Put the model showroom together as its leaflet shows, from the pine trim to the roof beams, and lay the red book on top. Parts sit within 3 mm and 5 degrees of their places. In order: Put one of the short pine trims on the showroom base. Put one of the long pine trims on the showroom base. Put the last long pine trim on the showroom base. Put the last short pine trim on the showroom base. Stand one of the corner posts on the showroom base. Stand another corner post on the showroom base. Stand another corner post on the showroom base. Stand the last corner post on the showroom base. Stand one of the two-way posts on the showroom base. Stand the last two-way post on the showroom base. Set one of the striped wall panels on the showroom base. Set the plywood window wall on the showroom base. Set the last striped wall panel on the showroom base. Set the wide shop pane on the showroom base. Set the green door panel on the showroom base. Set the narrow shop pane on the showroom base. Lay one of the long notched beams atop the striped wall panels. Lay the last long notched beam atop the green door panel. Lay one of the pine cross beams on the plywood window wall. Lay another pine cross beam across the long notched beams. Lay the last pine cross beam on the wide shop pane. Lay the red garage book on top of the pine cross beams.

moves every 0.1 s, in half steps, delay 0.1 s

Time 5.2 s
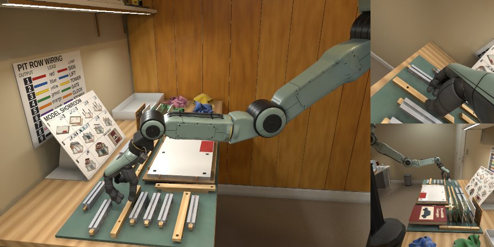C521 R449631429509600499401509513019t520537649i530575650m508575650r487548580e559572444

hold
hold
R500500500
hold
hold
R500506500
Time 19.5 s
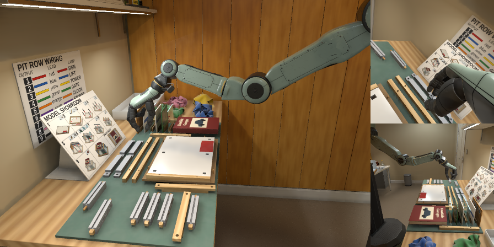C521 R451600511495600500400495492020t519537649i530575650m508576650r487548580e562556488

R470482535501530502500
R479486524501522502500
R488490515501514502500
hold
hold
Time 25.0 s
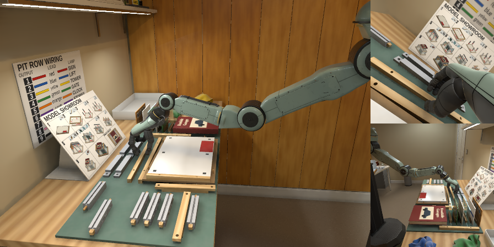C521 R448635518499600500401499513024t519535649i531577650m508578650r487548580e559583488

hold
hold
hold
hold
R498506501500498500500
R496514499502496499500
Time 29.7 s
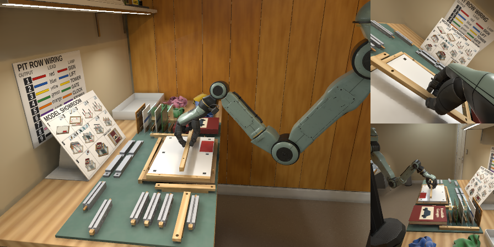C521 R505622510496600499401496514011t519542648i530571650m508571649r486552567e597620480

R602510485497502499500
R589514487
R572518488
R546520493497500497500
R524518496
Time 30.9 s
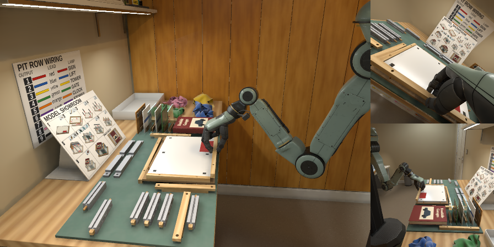C521 R528628507496600497401497515011t519542648i530571650m508571649r486552567e615628473

R500506500
R500506500
R500508500
R500508500
hold
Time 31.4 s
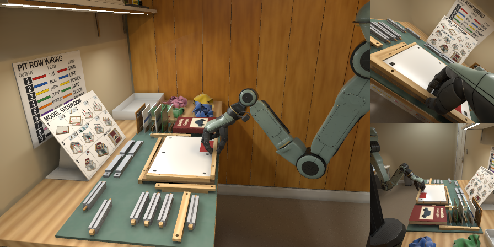C521 R528630507496600497401497516011t519542648i530571650m508571649r486552567e616629473

hold
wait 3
R500500500t501511497i499494498m500495498
Rt499500500i500499500m500499500
Rt500499500i500501500m500501500
hold
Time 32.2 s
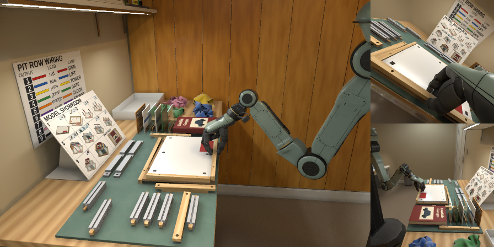C521 R528630507496600497401497516014t519539649i531572650m508572650r486552567e616629473

Rt500500499i500501500m500501500
Ri500501500m500501500
Rt500496500i500506500m500505500r500500501
Rt500493500i500507500m500507500r500498506
Rm500505500
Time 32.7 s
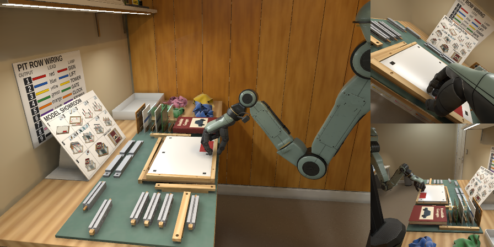C521 R528630507496600497401497516023t519536648i531577650m508577650r486551569e616629473

Rt501497500r500499506
Rr500499506
Rr500499506
R501494502
R499486503498502501500
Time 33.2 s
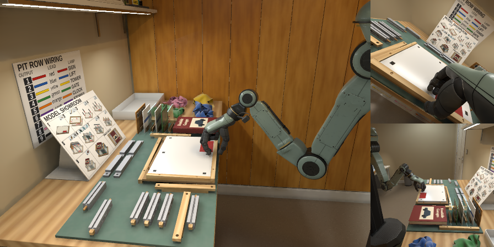C521 R528630507496600497401497515028t520533648i531580650m508579650r486549579e616628473

R490478508498506501500r500500501
R479476518497512499500
R467480528495520497500t500496500i500504499m500504500
R456488538493528498500t500493500i500507499m500508500
R449494542491532497500t500490500i500510500m500510500
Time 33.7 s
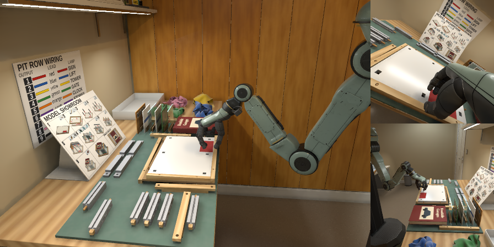C521 R521625513497600493405499531035t520529648i531583649m508583650r486549579e608625478

R446496546491532497500t500489500i500511500m500511500
R446498546493534498500t500489500i500511500m500511500
R446498546493534498500t500489500i500511500m500511500
R446498546493534498500t500489500i500511500m500511500
R446498548493534498500t500491500i500508500m500508500
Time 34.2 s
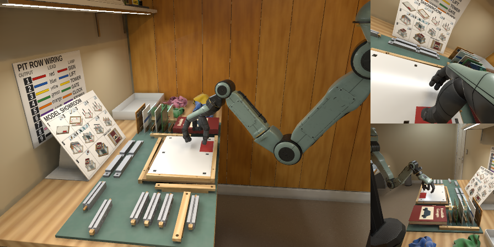C521 R506624525497599485419506559069t519512648i531601650m508601650r486549579e594617484

R446498548494534500500i500505500m500505500
R446498546494534500500
R446498546493534498500
R446498546493534498500
R446498546493534498500
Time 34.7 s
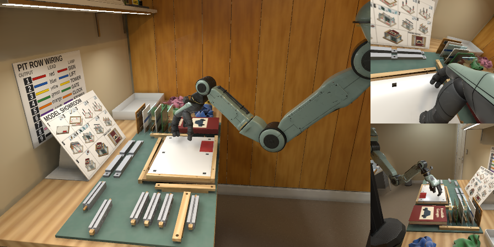C521 R491624538494597478442514581080t519507648i531606650m508606650r486549579e581606491

R446498546493534498500
R446498546493534498500
R448498545495534497500
R451498542496532499500
R457500536496528499500
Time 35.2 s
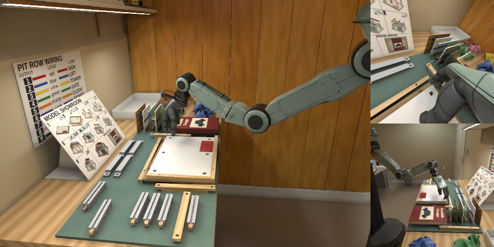C521 R476623550489596473471522593080t519507648i531606650m508606650r486549579e567588498

R463500534496526499500
R465502529496522499500
R472506524498518501500
R477510520498516501500
R484514514498510501500
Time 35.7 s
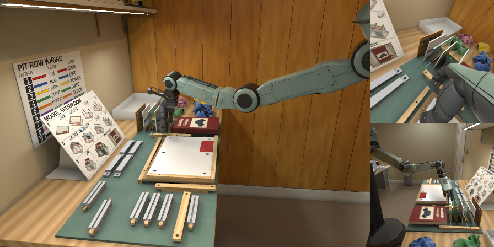C521 R467624557485595471490527596080t519507648i531606650m508606650r486549579e558568503

R492514509500506500500
R497510503
hold
hold
hold
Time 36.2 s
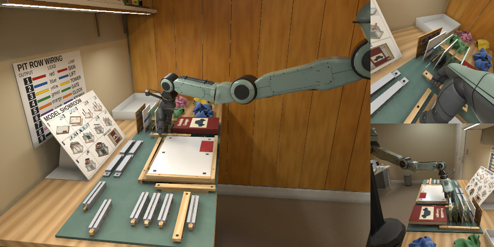C521 R466626558484595472492528596080t519507648i531606650m508606650r486549579e557564503

R500510500
R501518502
R501526502
R498528501
R500526500
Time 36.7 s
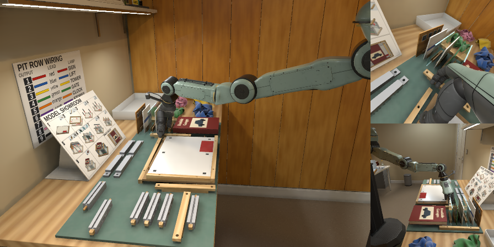C521 R466632558484595471492528596080t519507648i531606650m508606650r486549579e556563504

R499520498
R501516489
R499514477500500500500m500503501
R494510464m499503501
R493508454m500503500
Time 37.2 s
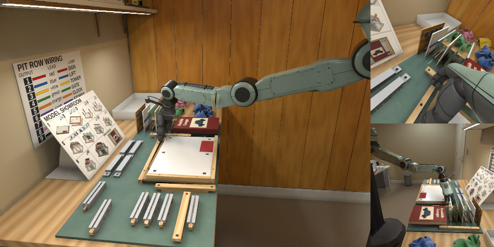C521 R465634554484595473492526596080t519507648i531606650m508606650r486549579e557569500

R494506451m500502500
R495500453m500499500
R495500453
R493500454
R493500454
